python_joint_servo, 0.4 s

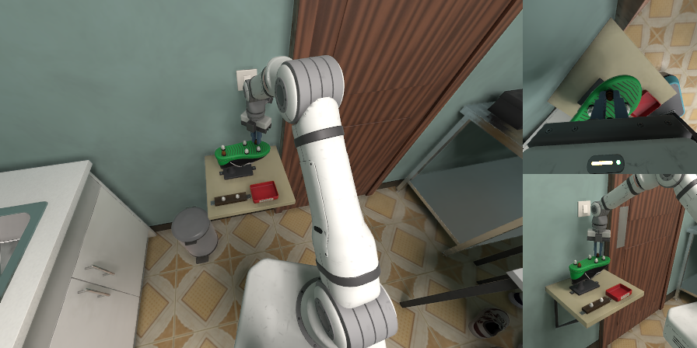R joints -26 44 81 0 56 48, 625 278 157, 0 0 -100, -37 -93 0, 13. Torso joints 425. Camera -2 161 749, 60 9 -79, 15 -99 0
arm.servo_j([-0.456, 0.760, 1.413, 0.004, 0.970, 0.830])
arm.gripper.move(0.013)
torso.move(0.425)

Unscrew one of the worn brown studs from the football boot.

arm.servo_j([-0.458, 0.762, 1.410, -0.001, 0.978, -0.080])
arm.gripper.move(0.007)
